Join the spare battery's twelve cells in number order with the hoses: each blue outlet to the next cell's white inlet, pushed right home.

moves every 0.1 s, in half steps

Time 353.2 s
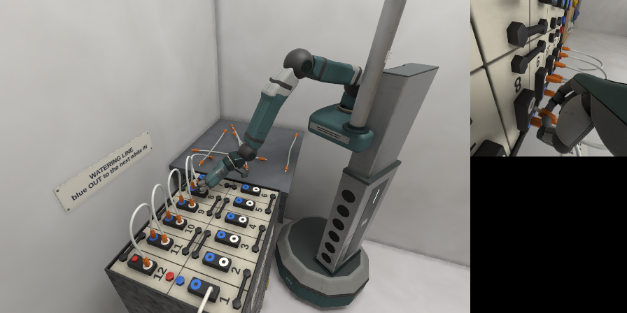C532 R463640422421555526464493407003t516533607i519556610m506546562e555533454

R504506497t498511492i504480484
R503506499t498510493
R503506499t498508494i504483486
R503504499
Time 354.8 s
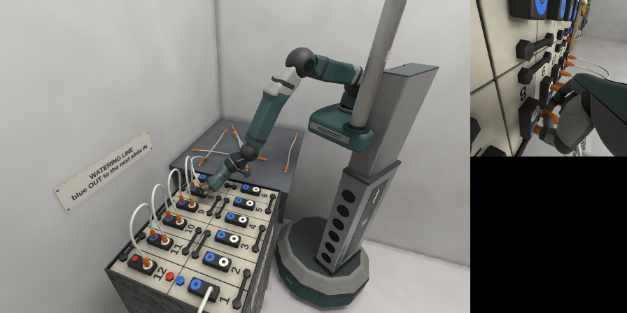C532 R467641420422557527469501405002t513534607i519556610m506546562e556532452

R498508504
R494508506
Rt505521486i507472473
hold
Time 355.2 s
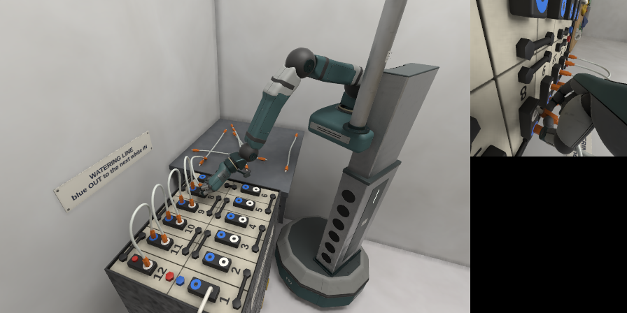C532 R466642420422557527468502405002t513534607i519556610m506546562e556533452

hold
R498500504
R498494504
R498488504
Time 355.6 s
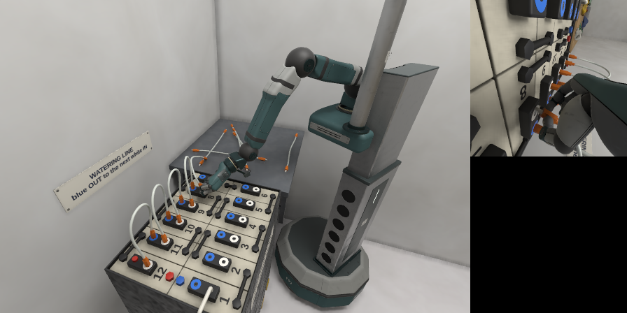C532 R466641420423557527468502405002t514534607i519556610m506546562e556532452

R498484504t505519487i507473474
hold
hold
R500500500t504517489i506475477
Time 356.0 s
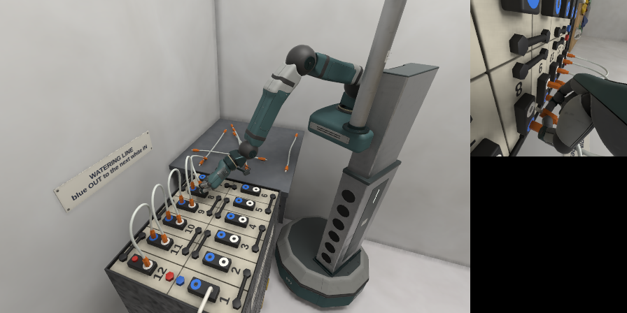C532 R466639421422557527468502405002t515534607i519556610m506546562e556531453

Rt503513492i505478481m500500499
Rt502509494i504481484
R498498504494504499500t502506496i504482486
R495498504488508501500
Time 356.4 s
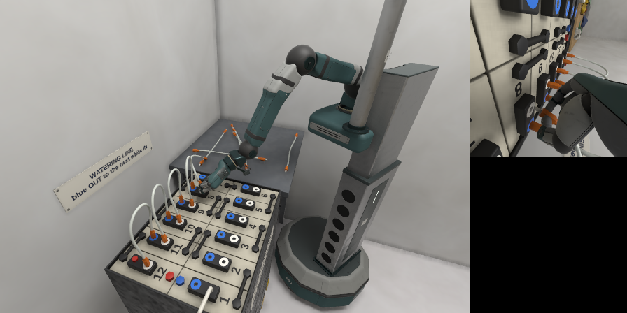C532 R466639421423558527467501406003t516533607i519556610m506546561e556531453

R494498506483510502500
R493496508480510503500t500508494m500500501
R494496506483508502500
R495498504489506503500t500510493
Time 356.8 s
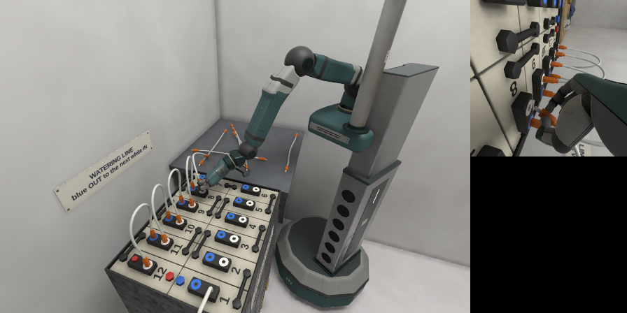C532 R465639422424560525461489409003t517532608i519555609m506545562e555532454

R499500502495502502500t500509494i504484488
hold
R500498500
hold
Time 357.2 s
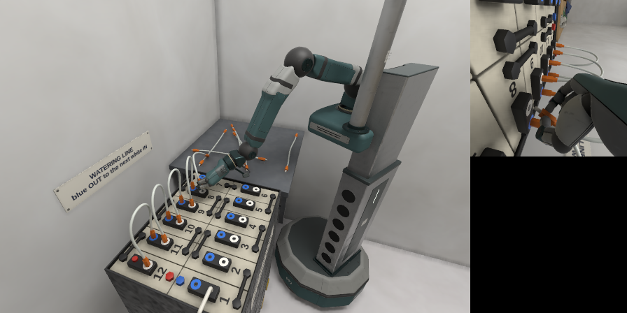C532 R464639422424560524460486409003t517532608i519555609m506545562e555532454

hold
R502498501504498505500
R503498499510494507500
R503498499513492509500
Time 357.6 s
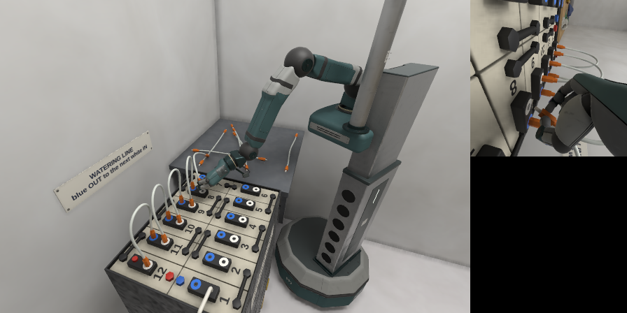C532 R464638422421556525463489408003t517532608i519555609m506545562e555532454

R501498498513492509500
R501498498511494508500
R501498498509496505500
R500498500505498503500
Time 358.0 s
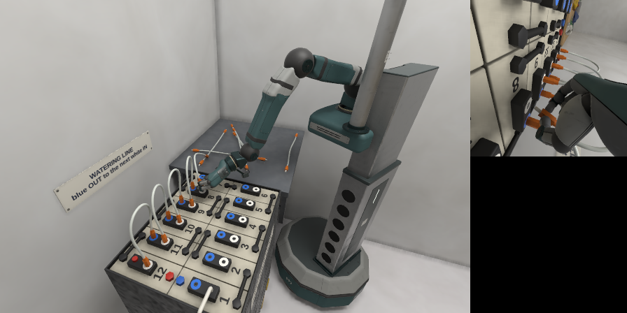C532 R464638422418551526467494406003t517532608i519555609m506545562e555533453

hold
hold
hold
R499504502499502497500
R496508503499502493500
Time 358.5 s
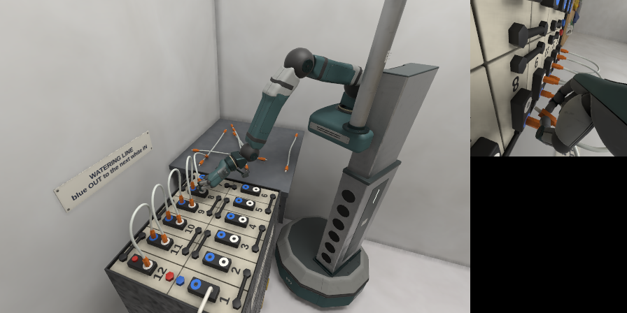C532 R464638422418551526467494406003t517532608i519555609m506545562e555533453

R494510503498502492500
R495508502499502493500
R498506499
R503506499
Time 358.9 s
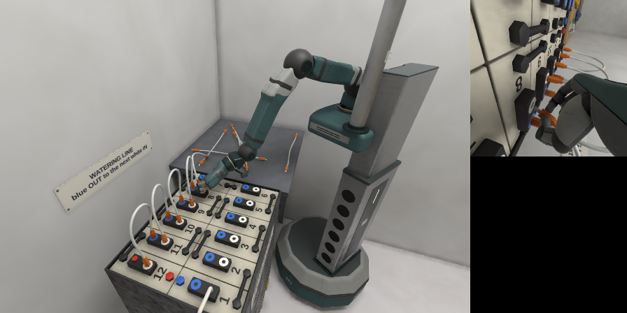C532 R463640422421555527465495406004t517532608i519555609m506545562e555534454

R505508498
R504508497
R504506497
R503506499500500500500
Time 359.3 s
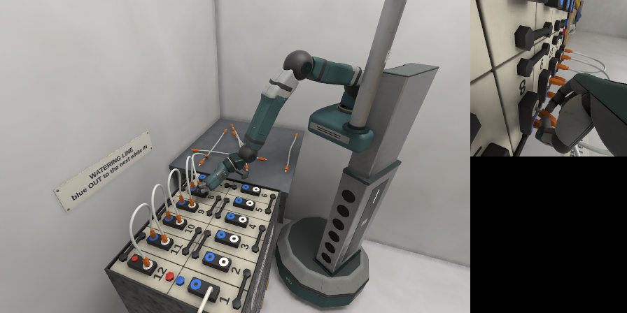C532 R464641422420555526466495406004t517532608i519555609m506545562e555535453

Rt501510493i504485489
Rt501513491i504482487
R502504501t502515490i505480485
Rt502518487i505478482
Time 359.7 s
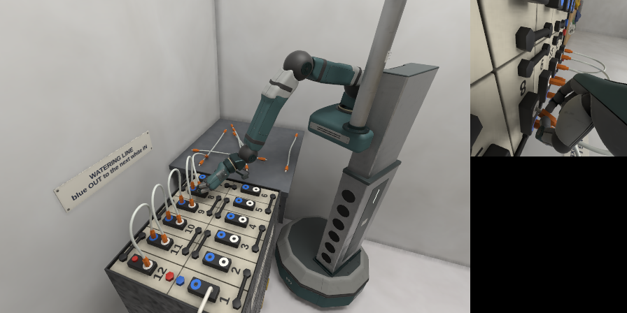C532 R464641421420555526466494406003t517532608i519555609m506545562e555535453

Rt502522485i506476479
R503506499504498497500t503524482i507474476
R506508497506498497500
R509508496507496495500
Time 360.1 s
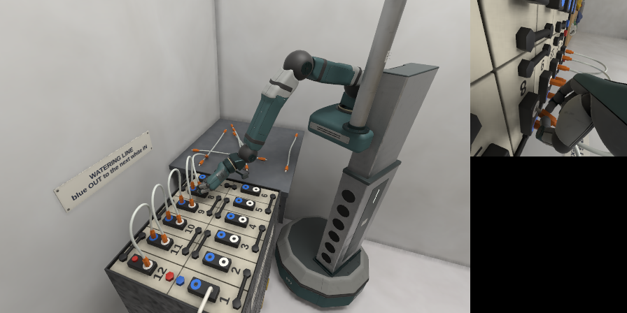C532 R464642421421555526466496406003t517532608i519555609m506546562e555534453

R511508497507496495500
R513508498508496493500
R514508496508496493500
R517510493
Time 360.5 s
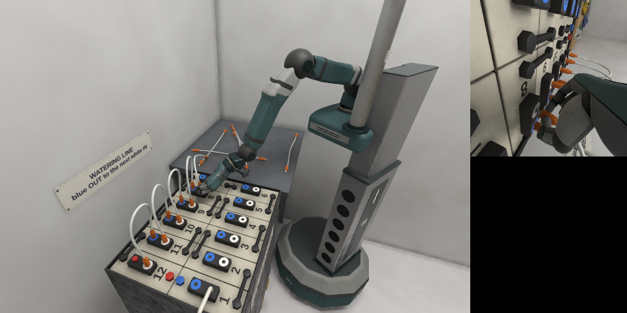C532 R465642421422556527469502405003t516533608i518555610m506546562e555533453

R520510493
hold
hold
R508508502
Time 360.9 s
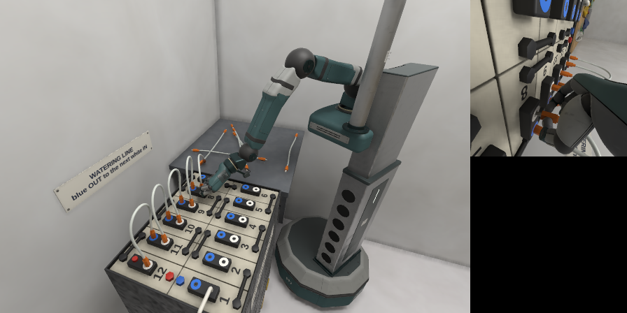C532 R466642420422556527469503405003t513533609i518556610m506546562e556533452

R502510505
hold
hold
hold
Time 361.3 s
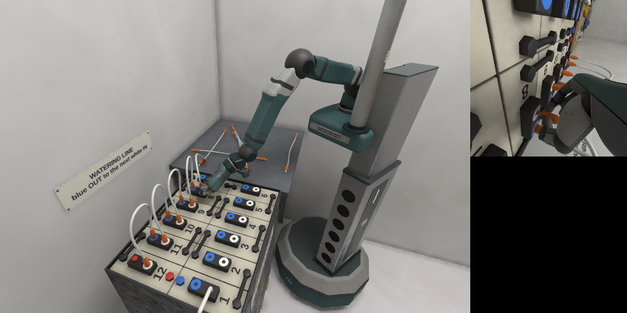C532 R466642420422556527469503405003t514533609i518556610m506546562e556533452

Rt508523481
hold
hold
R505508503
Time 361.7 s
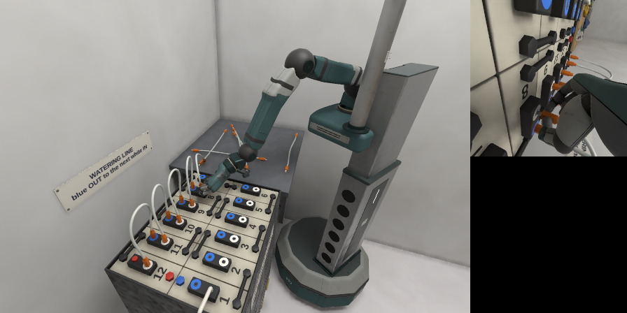C532 R466642420422556527469503405003t514533609i518556610m506546562e556533452

hold
R507512504
R509518505
R511522506
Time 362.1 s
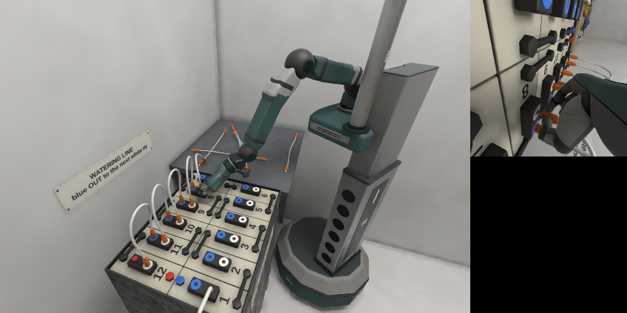C532 R466642420422556527469503405003t514533608i518556610m506546562e555533452

R511526506
R513526505t507524481i507473476
R513530505
R511532506
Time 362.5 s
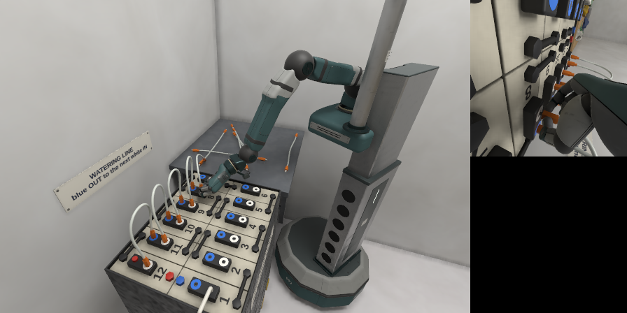C532 R466644420421556527469502405002t513534608i518556610m506546562e555535452

R511532506
hold
hold
hold
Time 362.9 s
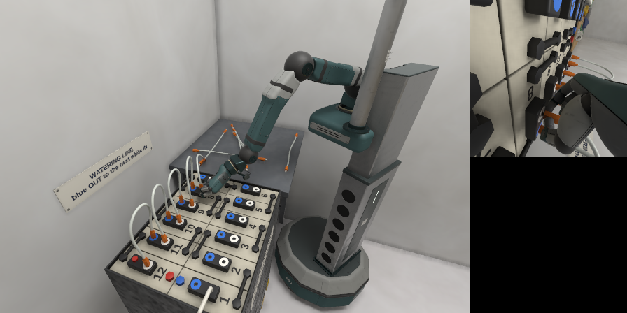C532 R466644420421555527469502405002t511534607i518556610m506546562e555535452

R505514503
R500502500
R500500500
hold
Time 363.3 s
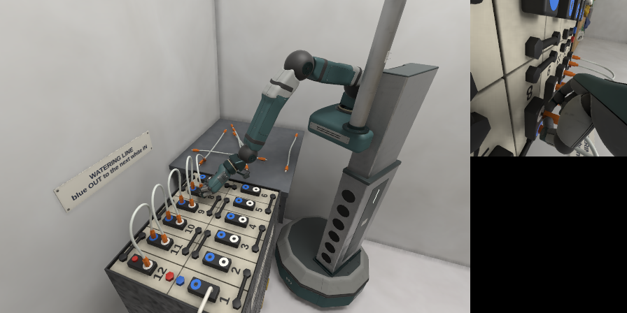C532 R466644420422556527469503405002t512534608i518556611m506546562e555534452

hold
R500500500
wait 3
Rt505516491i504481487
R501502498t501503498i501496498
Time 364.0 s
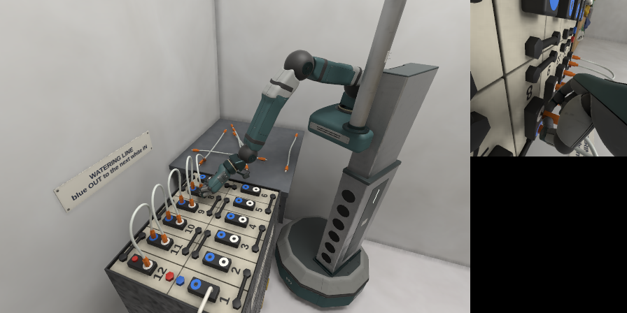C532 R466644420422556527469504405002t513534608i518556611m506546562e555534452

Rt500498500i500502500
R501502498t500496500i499504500
Rt501493500i499510499m500499502
Rt502488499i498513498m500498506
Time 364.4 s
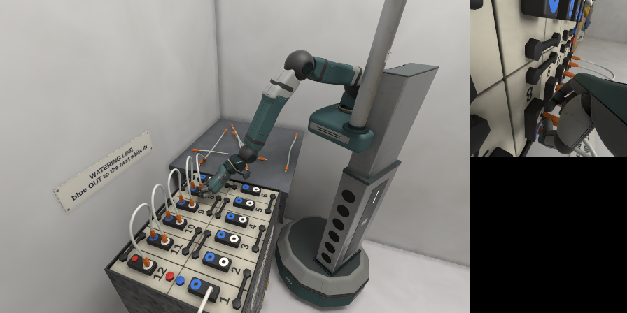C532 R466644420422557527469504405008t512529608i518560610m506545563e555534452

Rt504489499i499509498m500498507
Rt504495498i500504498m500499507
R501496503t503503499i500500499m500500506
R499490502499500502500t501506500
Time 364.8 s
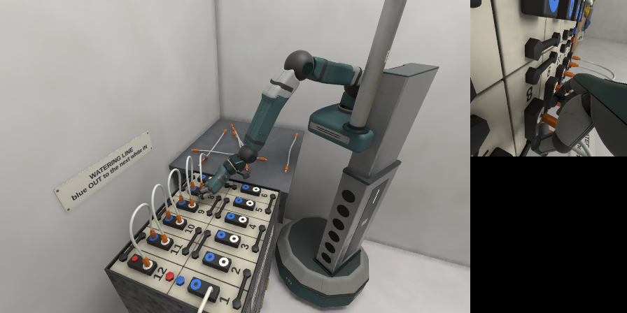C532 R466644420422557527469504405020t516521606i517569608m506543571e555534452

R498482504498502504500m500500503
R498476504496502503500
R496474503497502505500
R496478503
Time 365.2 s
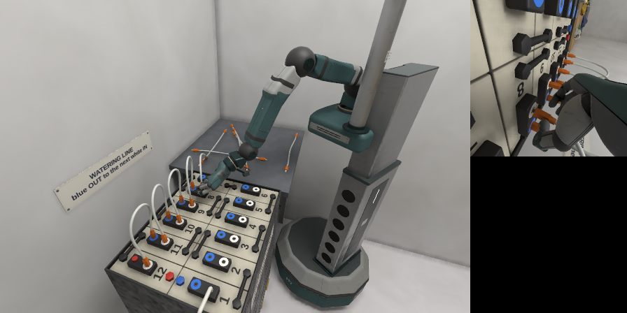C532 R465639421421555527468501405015t517526607i517569608m506543574e556531453

R499486502498500504500
R499492502
R500498500500500500500
hold
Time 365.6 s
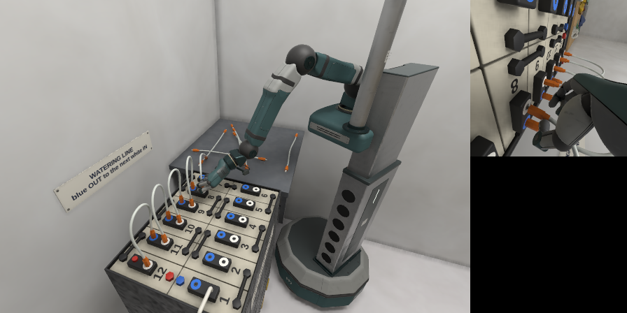C532 R465637421421555527468500405015t517526607i517569608m506543574e556530453

hold
R501496507t501503500i501495500
R501494512500502500500
R501496512i501495500
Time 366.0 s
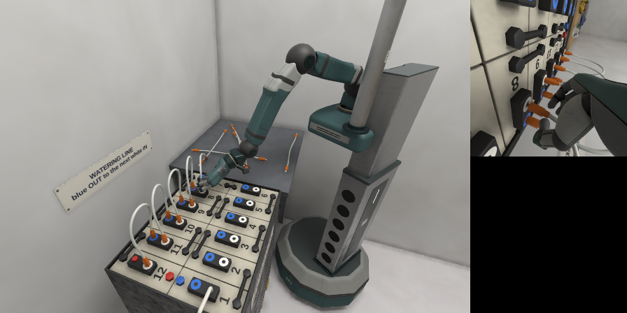C532 R465637422421555527467500405011t517528607i518565608m506543574e556530454

Rt500503500i500495500
Ri500495500
Rt500503500i500495500
Rt500503500i501495500
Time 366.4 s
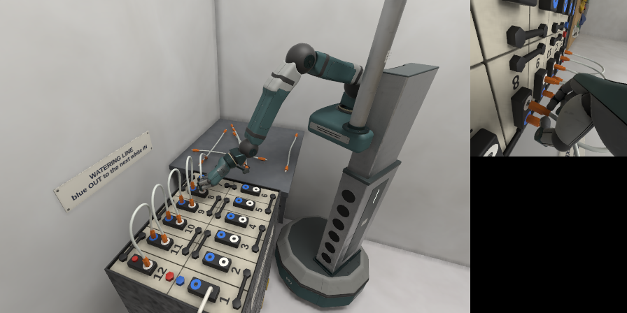C532 R465637423421555528467500406005t517531607i518559608m506543574e556529454

Rt500503500i501495500
Rt500503500i501495500
Rt500503499i500499499
Rt501504497i501494496
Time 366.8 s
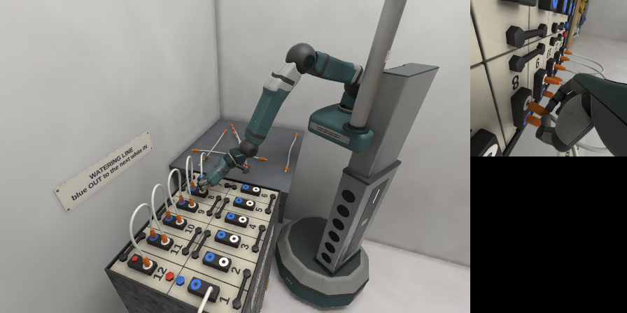C532 R465637423421555528467500406001t517534607i519557609m506543574e556529454

Rt502515491i503484490m500500498
Rt503524484i505476482m500500497
Rt503525483i506475480m500500497
R502500501t503524483i506474478m500500497
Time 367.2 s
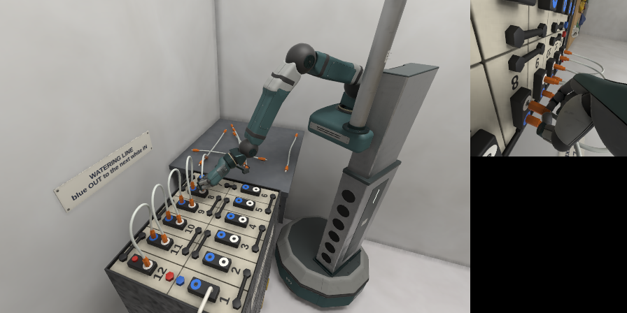C532 R465637422421554527467500406000t518537605i518556609m506543571e556529454

Rt503524484m500500497
Rm500500497
R504500497i507473477m500500497
R505500496
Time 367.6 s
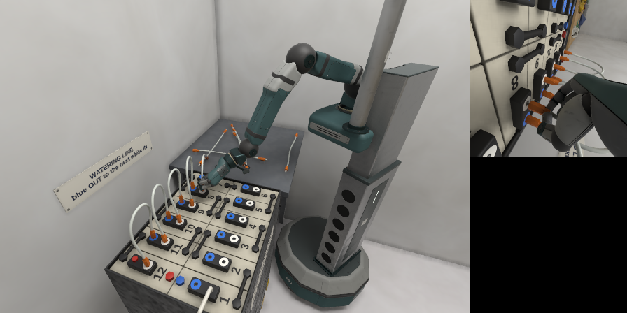C532 R465637422421555527467500405000t518538605i518557610m506543567e556529454

R505500496t503524483m500500497
R504502497500500500500
R503506499i507472476m500500497
R502510501
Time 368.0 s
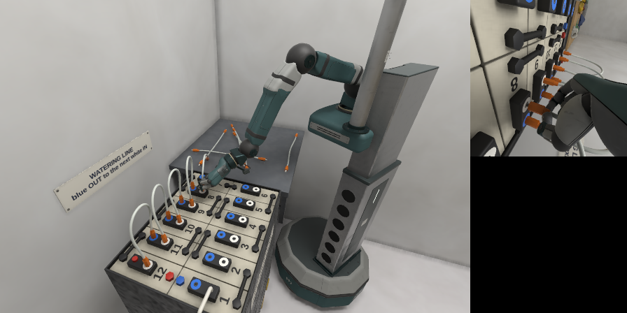C532 R465637422420554527468499405000t518538605i518557610m506543564e556529453

R504518502
R505524503m500501499
R507530504
R507536504
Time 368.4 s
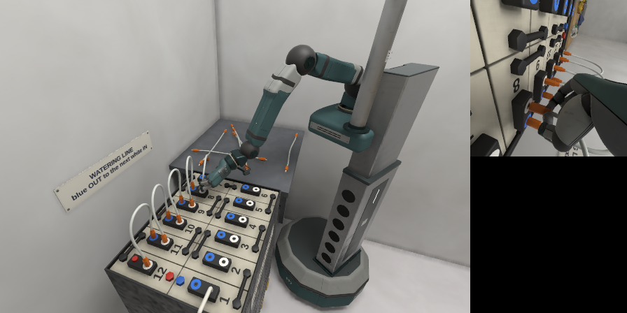C532 R466638422420554527468498405000t517538604i518557610m506544563e556531453

R506538506
R505540507
R508536507
hold
